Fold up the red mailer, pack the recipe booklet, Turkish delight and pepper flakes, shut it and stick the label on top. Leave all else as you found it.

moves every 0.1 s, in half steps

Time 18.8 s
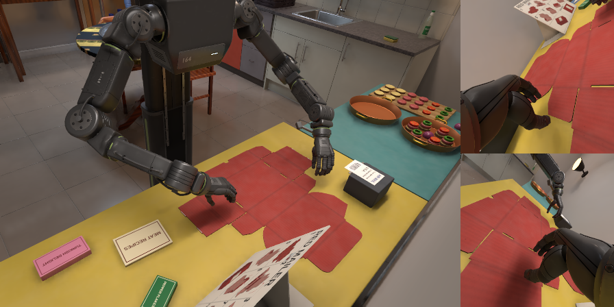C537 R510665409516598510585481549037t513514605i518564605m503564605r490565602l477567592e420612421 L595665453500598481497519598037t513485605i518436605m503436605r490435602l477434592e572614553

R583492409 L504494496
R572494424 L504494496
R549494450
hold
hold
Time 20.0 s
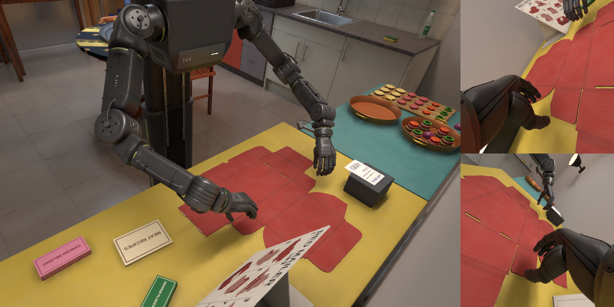C537 R524664394517598509585481549037t513514605i518564605m503564605r490565602l477567592e438612417 L596664452500598481497519598037t513485605i518436605m503436605r490435602l477434592e573614552

hold
R498500500 L498498502
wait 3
Li500499500
Lt500505501i499493502m500508496r500504499l500501500
Lt500514501i497484501m501521483r500516491l502512498
Lt500521499i496479499m501524470r502531472l504527487
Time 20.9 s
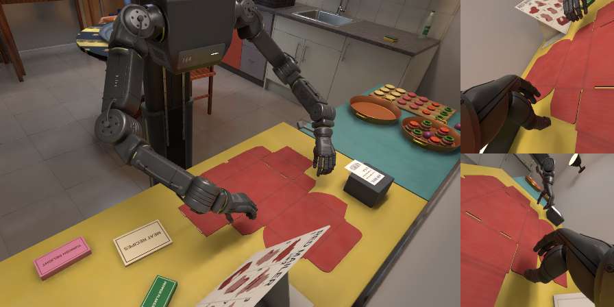C537 R524664393517598509585481549037t513514605i518564605m503564605r490565602l477567592e439612417 L596664452500598481497519598041t512490605i517429607m504445600r490440600l477436592e573614552

Lt500520498i496482497m501519467r502526461l505532469
Li498490497m500508474r502514464l503521464
Lm501503486l501508471
Lm501500493r500500492l500501488
Ll501500498
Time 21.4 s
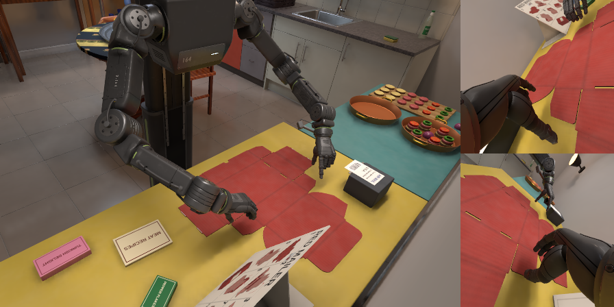C537 R524664393517598509585481549037t513514605i518564605m503564605r490565602l477567592e439612417 L596664452500598481497519598060t512510603i513412604m505464563r492466557l482468552e573614552

Lm500500499r500500498l501500498
Lr500500499
Ll500500498
Rt500498500i500504501m500497499r500499500
Rt500490501i498512501m500484489r500488495l501496500 Ll500499499
Rt500481500i496519500m501477476r501472479l503480493
Rt500478499i495520498m502477464r502470463l506466475
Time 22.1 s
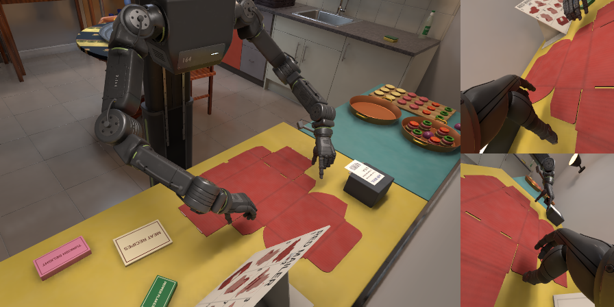C537 R524664393517598509585481549044t512506606i516576607m503549595r490552596l478560591e439612417 L596664452500598481497519598060t512510603i513411604m505464562r492466556l482467550e573614552

Rt500484497m502488469r501482460l504472463
Rr501494476l502486466
Rt500497499i500503499m500499493r500500488l500498483
Rm500499497r500501497
Rr500501497l501500498
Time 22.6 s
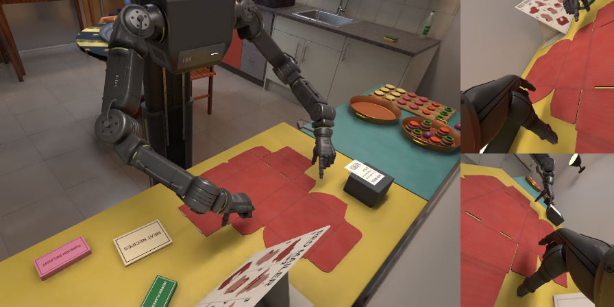C537 R524664393517598509585481549060t513490603i513588604m505537563r491533557l482532553e439612417 L596664452500598481497519598060t512510603i513411604m505464562r492466556l482467550e573614552

Rm500500499
hold
Rl500500499
hold
hold
Rl500501499
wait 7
R500500502t500508501i500497501 L498502502t500497501i499507501
R500504500t500511498i499492501 L498504502t500492501i499514494
R500506500t500514493i500489497 L498508502t500490497i499517488
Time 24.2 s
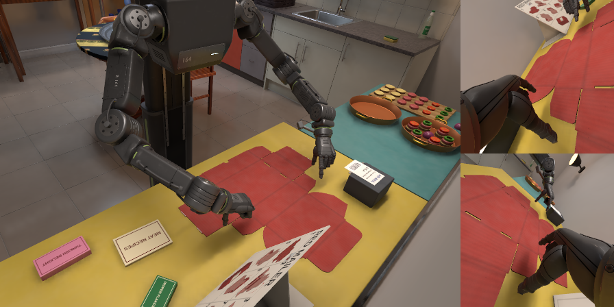C537 R524664393517598509585481549056t513493604i513588604m505536562r491534555l482533550e439612417 L596664452500598481497519598057t512509604i513415604m505464562r492466556l482467550e573614552

R500508500t500513488i500488492 L498508502t500488492i500513487
R500508500t500511489i500488487 L498510502500498500500t500489487i501510492
R500510500t500510493i500490490 L498508502t501490489i501504498
R500510500t500504497i500491494 L498508502t501490493i501504500
R500510500500498500500i500497498 L498508502t500494500i501506499m500500499r500500499
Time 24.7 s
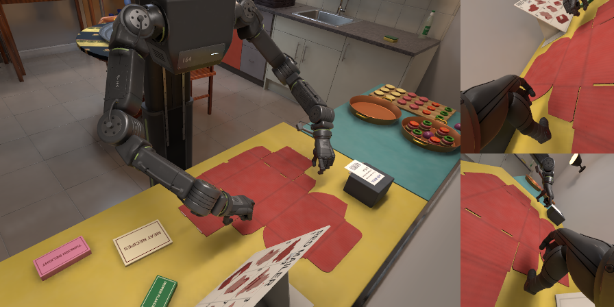C537 R525666393517598509585481549027t513512592i513568593m505536562r491534555l482533550e440612417 L596666452500598481497519598030t513491592i513434592m505464562r492466556l482467550e572615552

R500508500t501502499i501497499 L498508502t499502500i500502500m500499500r500500499
R500508500t501505499i501497499m500500499 L498508502t500498499i500501500m500499500r500499500
R500508502t500502500i500499500m500501500 L498508502i499498500m500500501r500500501
R500508502t500503499i500496499m500500499r500500499 L498510502500498500500
R500508502t500499500i500501500m500500501r500499500 L498510504i500499500
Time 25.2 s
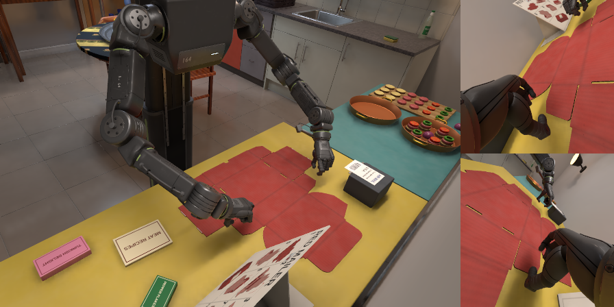C537 R525668393517598510585481549022t513516590i514563591m505537562r491534555l482533550e442613418 L596668452500598481496519598023t513486591i513436591m505463563r492466556l482467550e572615552

R500510500r500499500 L498510504
R500512500r500500501 L498512502
R500516500500498500500 L498514500
R502522502 L496522500
R502530504 L496530498
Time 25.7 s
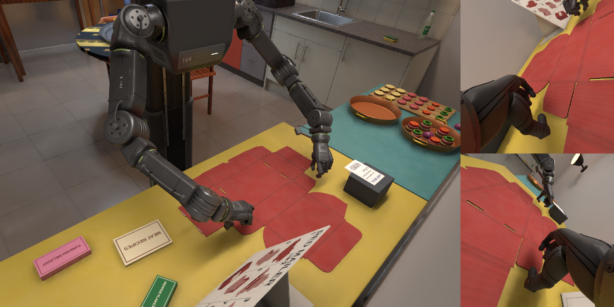C537 R525671393517598510584481550023t513515590i514564591m505537563r492534556l482533550e444613418 L596671452501598481496519598023t513485590i513436591m505463563r492466556l482467550e571616551

R502534506 L494536498
R502534506 L494536498
R502526506 L496526500
R500514504 L498514500
hold
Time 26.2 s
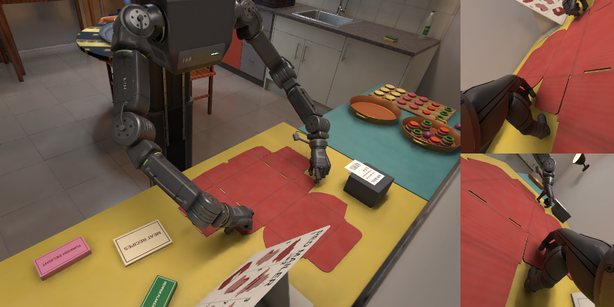C537 R526677393517598510584481550023t513515590i514564591m505537563r492534556l482533550e447614420 L595677452501598481496519598023t513485590i513436591m505463563r492466556l482467550e569618549

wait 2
Rt501499501
hold
R504502506 L494502496
R508502510 L490502492
R512502514 L486502488t501501501
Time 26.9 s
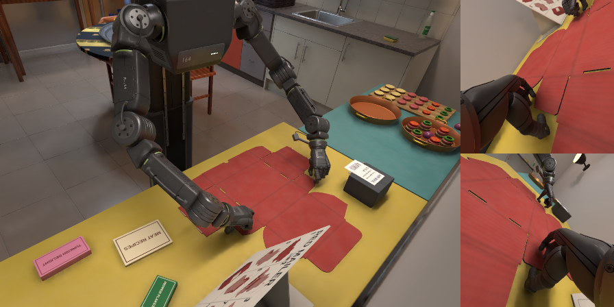C537 R526677394516598510584481550023t513515590i514564591m505537563r492534556l482533550e447614420 L595677451501598481496519598023t513485590i513436591m505463563r492466556l482467550e569618549

R512502514 L484500488
R508494512 L488492490t502501502
R508482512t501499501 L490482492
R510466514t501501501 L488464490
R514448516e482488487 L484448488t505499500
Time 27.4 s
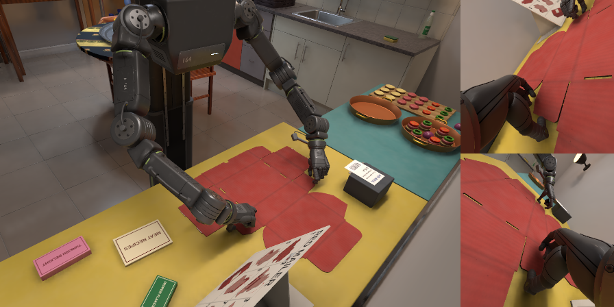C537 R528675395516598510584482550027t513511592i514564591m505537563r492534556l482533550e447615420 L593675450501598482496518598026t510488592i513436591m505463563r492466556l482467550e569618549

R519440523 L475440483t506497499
R525440529t502506498 L469440477t508496498
R533446535t502508497 L463448469t510495498
R541456541t503509496 L457456461t511495498
R552468550t504510496 L446468452t512495498
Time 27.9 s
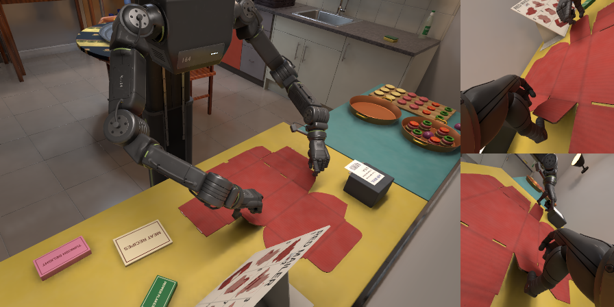C537 R532663399516598509584482550027t512510591i514564591m505537563r492534556l482533550e444612417 L589663446501598481496519598025t509488590i513436591m505463563r492466556l482467550e570617548

R560484558t504509497 L438484444t512495499
R566508564t504506498 L434508438t511497499
R568530564 L434530438t507500501
R564548560t503497502 L436550440t503505502
R560552556t501495503 L440548446t500503502
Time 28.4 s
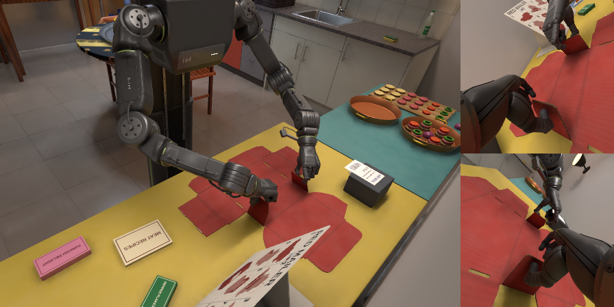C537 R543663409516598510584482550017t516521587i514564591m505537563r492534556l482533550e452614420 L578663436500598482496518598019t520482589i513436591m505463563r492466556l482467550e565622539

R544554551t500496503 L447554460t500503501
R531556539t499496503 L459554471t499503501
R519542525t498497502 L473542483t498503501
R508520512t498497501 L488520492t497502501
R494480496t498498500 L504482506t496501501
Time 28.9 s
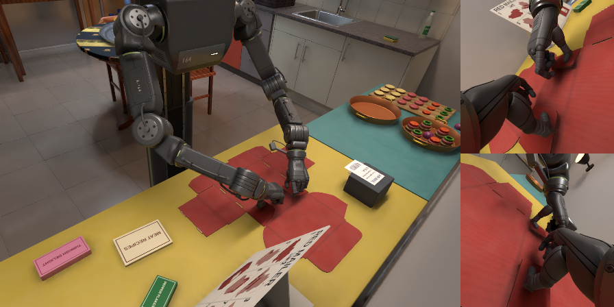C537 R551673417516598510584481550023t515515591i514564591m505537563r492534556l482533550e459617426 L569673428500598481496519598024t518486591i513436591m505463563r492466556l482467550e559625533

R479444483 L519444519t495500500
R469418473t499499500 L529418529t495500500
R465406471t499500500 L531406533t496500500
R461404475500502500500e453470459 L527404533500502500500
R458406487t500501500 L517408531502506500500t500499500
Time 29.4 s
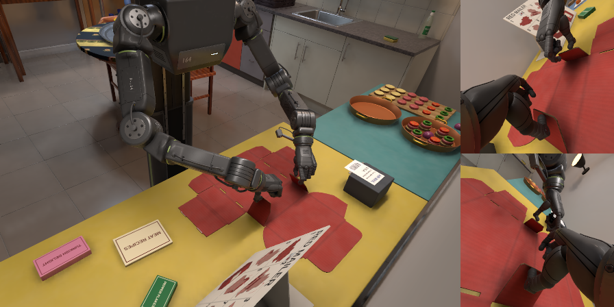C537 R546660412517598509584481550024t513514591i514564591m505537563r492534556l482533550e452614420 L574660433501598481496519598024t512486591i513436591m505463563r492466556l482467550e565622538

R447424520500508502500 L483426527506516498500
R438446556500516502500 L449450520510528498500
R429470588500532504500 L418480509516542496500t501500500
R427486608502548506500 L402502499520554497500
R431498614502560508500 L396526491522560495500
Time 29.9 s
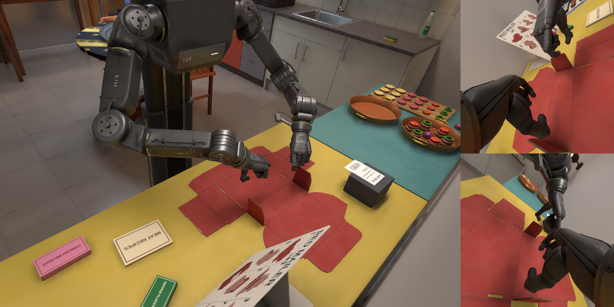C537 R534650422515599506591484537024t513514591i514564591m505537563r492534556l482533550e434613418 L565651436500599488515512598023t513486591i513436591m505463563r492466556l482467550e569618538

R439504614502568508500 L398546489522560497500
R447512610502572506500 L410572489518548497500
R451518606500574506500 L428586490512534498500
R451526602500574506500 L454570495506520498500
R451534602500574506500 L476542499
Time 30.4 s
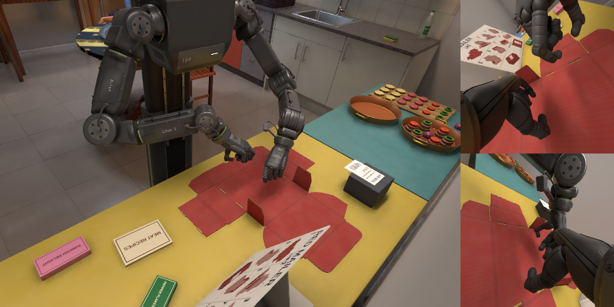C537 R524652441512599501599488497024t513514591i514564591m505537563r492534556l482533550e422624434 L550662435500600499543501590023t513486591i513436591m505463563r492466556l482467550e565619529

R449550602500574508500 L490516500
R449564602500568508500
R449582596498550506500
R451592586498530504500
R462574559
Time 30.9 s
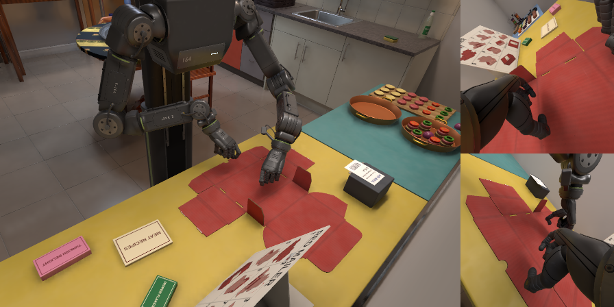C537 R515664460507600498589493454024t513514591i514564591m505537563r492534556l482533550e416633461 L548666434500600500546500589023t513486591i513436591m505463563r492466556l482467550e564619528

R477544533
R490518514
hold
hold
hold
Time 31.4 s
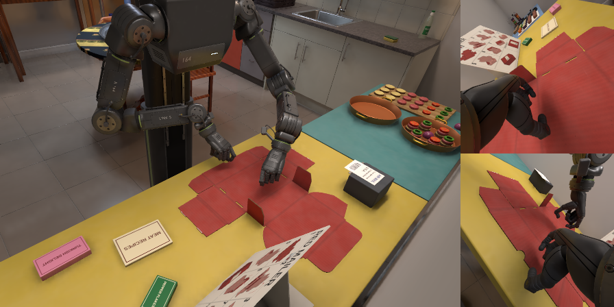C537 R511671466506600497587493451024t513514591i514564591m505537563r492534556l482533550e413633465 L548666434500600500546500589023t513486591i513436591m505463563r492466556l482467550e564619528

L500506502t500502500i500497500
R500500498 L500514500t499508503i499491504
L500522500t499512508i499486510
R500500496 L500524500500498500500t499514512i499489512
L500526500t500509510
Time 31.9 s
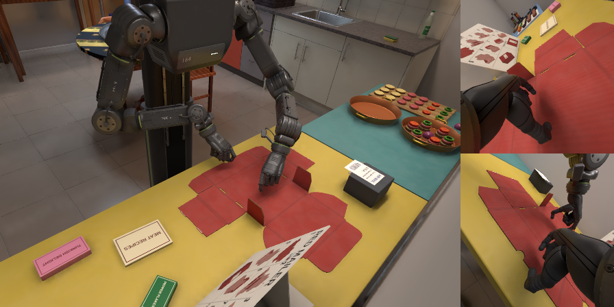C537 R511671465506600497587493451024t513514591i514564591m505537563r492534556l482533550e413633465 L548669434500600500546500589044t512499601i512421602m505463563r492466556l482467550e564620528

R498500498 L500526500i500497504
R500506498 L500524500
R500516498 L498520500t500501500
R502524498 L500518502t500501500
R502528498 L500518502
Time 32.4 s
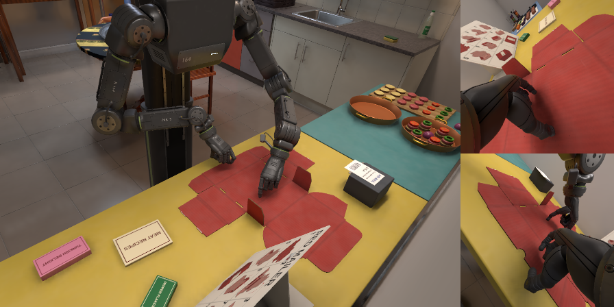C537 R511674465506600497587493451024t513514591i514564591m505537563r492534556l482533550e413633465 L548674434500600500545500589048t513502604i512419605m505463563r492466556l482467550e562621527

R502528498 L500518502
R502526498 L500518502
R502520498 L500520502
Li501499500
hold
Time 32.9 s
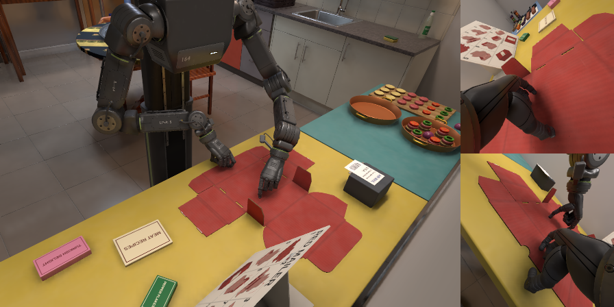C537 R511677464506600497587493451024t513514590i514564591m505537563r492534556l482533550e414633465 L548674434500600499545501589049t512503604i512420605m505463563r492466556l482467550e562621527

Ri499500501
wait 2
R506504494
R512504488t501501500 Li501498500
R515504482 Lt501498500
R517504481
R514504484i499503502
